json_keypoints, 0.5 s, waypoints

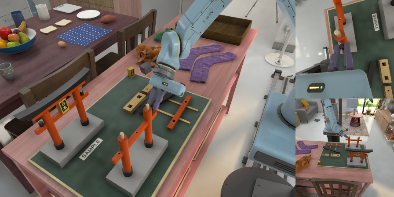R 492 327 204, 2 73 -68, 100 0 2, 11. Base. Camera 232 748 660, 41 -63 -66, -85 -52 -3
{"arm": {"points": [490.4, 239.6, 285.6, 476.6, 327.5, 203.6, 508.0, 327.4, 204.3]}, "base": [0.0, 0.0, 0.000]}

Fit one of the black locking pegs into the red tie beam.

{"arm": {"points": [490.2, 239.0, 273.0, 482.3, 327.5, 191.7, 502.3, 327.5, 192.1]}, "base": [0.0, -0.5, 0.000]}
